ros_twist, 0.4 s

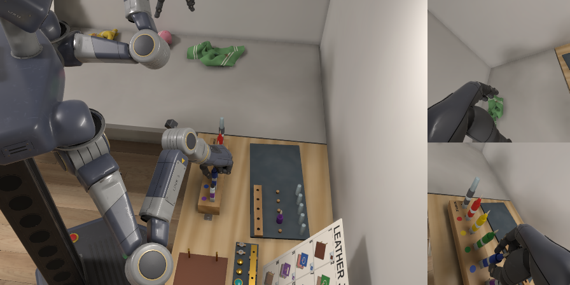R 415 -201 112, 0 0 -100, 99 15 0, 11, tips 16 28 124, 17 63 125, 6 45 70, -10 42 61, -21 41 56. L 478 262 382, 0 0 -100, -100 0 0, 96, tips 15 12 123, 21 -106 124, 4 -106 125, -13 -107 122, -28 -104 102. Base. Camera 97 -908 1041, 28 63 -72, 91 -40 0

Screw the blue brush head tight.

right_twist: {linear: {x: 0.000, y: 0.000, z: 0.000}, angular: {x: 0.00, y: 0.00, z: 0.00}}
right_gripper: {position: 0.000}
right_thumb: {thumb_x: -0.013, thumb_y: 0.027, thumb_z: -0.002}
right_index: {index_x: 0.014, index_y: -0.026, index_z: -0.003}
right_middle: {middle_x: 0.000, middle_y: 0.000, middle_z: 0.000}
right_ring: {ring_x: 0.000, ring_y: 0.000, ring_z: 0.000}
right_little: {little_x: 0.000, little_y: 0.000, little_z: 0.000}
left_twist: {linear: {x: 0.000, y: 0.000, z: 0.000}, angular: {x: 0.00, y: 0.00, z: 0.00}}
left_gripper: {position: 0.096}
left_thumb: {thumb_x: 0.000, thumb_y: 0.000, thumb_z: 0.000}
left_index: {index_x: 0.000, index_y: 0.000, index_z: 0.000}
left_middle: {middle_x: 0.000, middle_y: 0.000, middle_z: 0.000}
left_ring: {ring_x: 0.000, ring_y: 0.000, ring_z: 0.000}
left_little: {little_x: 0.000, little_y: 0.000, little_z: 0.000}
cmd_vel: {linear: {x: 0.000, y: 0.000}, angular: {z: 0.000}}
